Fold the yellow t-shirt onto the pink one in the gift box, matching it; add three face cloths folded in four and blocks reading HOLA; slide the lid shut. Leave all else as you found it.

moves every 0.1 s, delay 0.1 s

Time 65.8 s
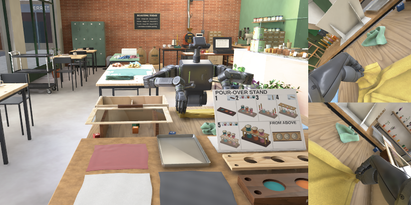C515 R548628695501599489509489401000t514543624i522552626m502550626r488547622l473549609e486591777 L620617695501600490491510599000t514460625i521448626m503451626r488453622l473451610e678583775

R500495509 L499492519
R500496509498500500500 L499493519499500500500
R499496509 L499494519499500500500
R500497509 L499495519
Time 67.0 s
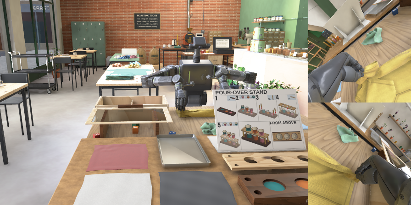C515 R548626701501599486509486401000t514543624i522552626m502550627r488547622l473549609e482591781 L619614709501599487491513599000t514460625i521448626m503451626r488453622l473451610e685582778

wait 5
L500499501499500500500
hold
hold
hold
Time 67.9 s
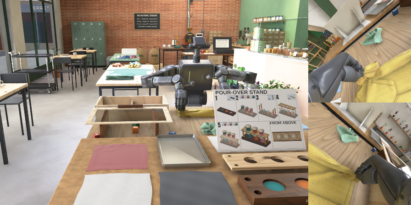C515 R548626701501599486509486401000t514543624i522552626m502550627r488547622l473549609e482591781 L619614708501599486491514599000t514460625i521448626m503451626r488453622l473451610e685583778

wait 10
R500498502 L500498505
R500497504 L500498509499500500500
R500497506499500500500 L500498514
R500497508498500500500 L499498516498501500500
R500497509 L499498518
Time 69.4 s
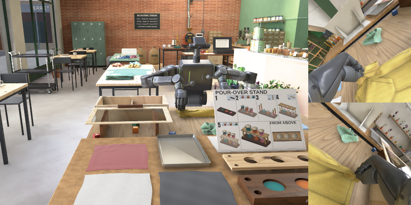C515 R548625703501599484509484402000t514543624i522552626m502550627r488547622l473549609e481591781 L619613713501599485491515598000t514460625i521448626m503451626r488453622l473451610e686583779

R500498510499500500500 L499499520498500499500
R500499510498500500500 L499500521
R500500510 L499502521498500500500
R500501509 L499504520
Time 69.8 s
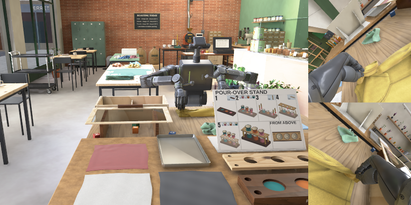C515 R547625706501598482509482402000t514543624i522552626m502550627r488547622l473549609e479591783 L618614720502598482491518598000t514460625i521448626m503451626r488453622l473451610e689584781

R500502509499500499500 L499507520499500500500
R499503509498500499500 L498508519499500500500e504502503
R499503509 L498508518498500500500
R499503509498500500500 L499508518
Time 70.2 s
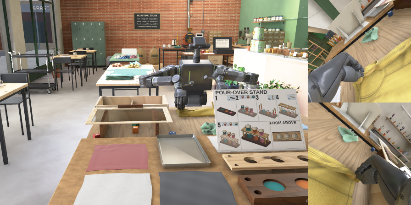C515 R547627709502598481509480402000t514543624i522552626m502550627r488547622l473549609e477592786 L617617727502598480491520598000t514460625i521448626m503451626r488453622l473451610e691585782

R500504508 L500512518499500499500
R500505507498500500500 L499513516
R500505507 L499514515498500500500
R500506507498500500500 L499514513
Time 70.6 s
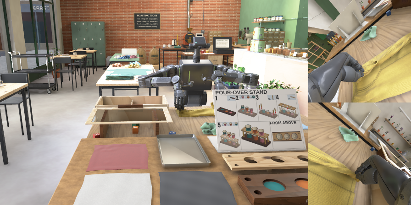C515 R547629712503598478509478403000t514543624i522552626m502550627r488547622l473549609e475594787 L617622733502598478491522597000t514459625i521448626m503451626r488453622l473451610e691588783

R500507506 L500515512498500500500
R500508505498500500500 L500516510
R500508504 L500517508498500500500
R500507503498500500500 L500516506
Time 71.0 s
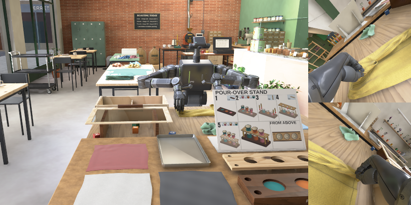C515 R547632714503597476509476403000t514543624i522552626m502550627r488547622l473549609e474595789 L617629737502597476491524597000t514459625i521448626m503451626r488453622l473451610e692593784

R500506503 L500514505498500500500e501506501
R500504502 L500511503
R500503501499500500500 L500507501
L500504501
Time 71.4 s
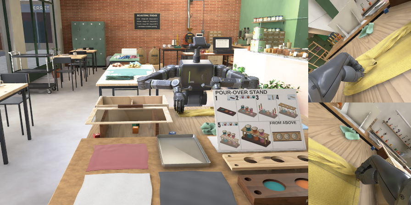C515 R547634714503597475509475404000t514543624i522552626m502550627r488547622l473549609e474597789 L616633738502597474491526596000t514459625i521448626m503451626r488453622l473451610e692595785

hold
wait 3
R501499501
L501499501499500500500
hold
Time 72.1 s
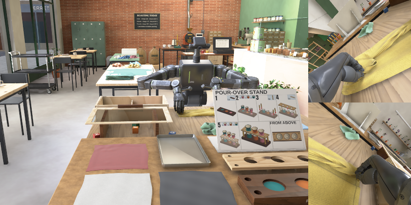C515 R547635714503597474509474404000t514543624i522552626m502550627r488547622l473549609e474597789 L616634738502597474491526596000t514459625i521448626m503451626r488453622l473451610e692595785

hold
R500499501
Rt507537478i497478489m504487492r500501500l499501500 Lt506460477i497523489m502511494r500499500l499499500
Rt504518490i498492495m502500498r499507501l499506500 Lt503478489i499508495m501500497r499491501l498492501
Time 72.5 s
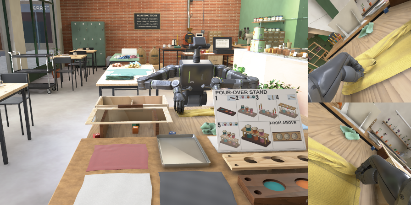C515 R547635714503597474509474404000t514543624i522552626m501550626r488548622l472550609e474597789 L617634738502596474491527596000t515459625i522448626m506450626r488453622l472450610e692596785

Rt502492499i499510499m501513500r499516501l499517501 Lt501505498i499489500m500486499r500484501l498484501
Rt501481501i499517501m501516500r498521502l500520500 Lt499517500i499484500m499481499r500483500l500479500
Rt502477501i500516499m502519499r501512499l501515500 Lt500521501i499483499m499482500r501489499l501487499
Rt500483502m502511499r501509499l501508499 Lt500516501i500489499m500490500r500491499
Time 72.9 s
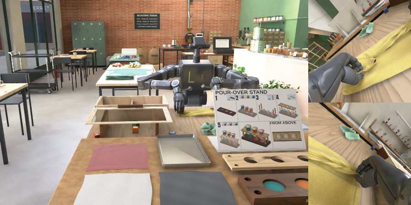C515 R547635714503597474509474404027t515526624i521568626m503568626r487566622l472569610e474597789 L617634738502596474491527596028t515474624i521431625m504431625r488435622l472431610e692596785

Rt500494500i500503499m501504499 Lt500505500i500497499m499497500l501497499
Rt500501500l500502500
Rt500502500l500501500
hold
hold
